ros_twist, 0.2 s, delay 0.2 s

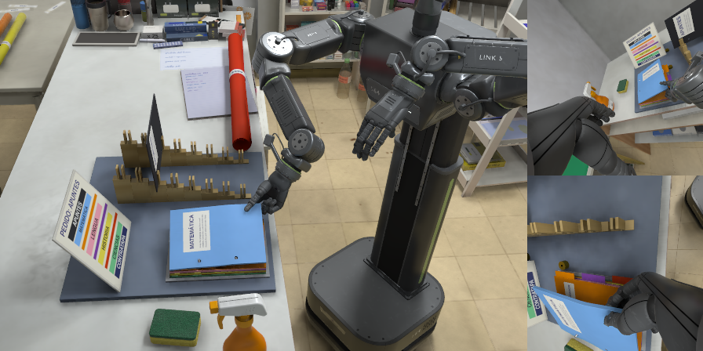R 643 51 89, 98 16 -14, -10 -22 -97, 0, tips 12 34 104, 21 46 105, 5 46 105, -8 36 47, -19 35 43. L 444 223 306, 0 0 -100, -100 0 0, 81, tips 13 10 103, 18 -89 104, 3 -90 105, -11 -90 102, -24 -88 86. Base. Camera 1166 801 990, -45 -60 -66, -80 59 1

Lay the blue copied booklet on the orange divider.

right_twist: {linear: {x: 0.000, y: 0.000, z: 0.000}, angular: {x: 0.00, y: 0.00, z: 0.00}}
right_gripper: {position: 0.000}
right_thumb: {thumb_x: 0.000, thumb_y: 0.000, thumb_z: 0.000}
right_index: {index_x: 0.000, index_y: 0.000, index_z: 0.000}
right_middle: {middle_x: 0.000, middle_y: 0.000, middle_z: 0.000}
right_ring: {ring_x: 0.000, ring_y: 0.000, ring_z: 0.000}
right_little: {little_x: 0.000, little_y: 0.000, little_z: 0.000}
left_twist: {linear: {x: 0.000, y: 0.000, z: 0.000}, angular: {x: 0.00, y: 0.00, z: 0.00}}
left_gripper: {position: 0.081}
left_thumb: {thumb_x: 0.000, thumb_y: 0.000, thumb_z: 0.000}
left_index: {index_x: 0.000, index_y: 0.000, index_z: 0.000}
left_middle: {middle_x: 0.000, middle_y: 0.000, middle_z: 0.000}
left_ring: {ring_x: 0.000, ring_y: 0.000, ring_z: 0.000}
left_little: {little_x: 0.000, little_y: 0.000, little_z: 0.000}
cmd_vel: {linear: {x: 0.000, y: 0.000}, angular: {z: 0.00}}
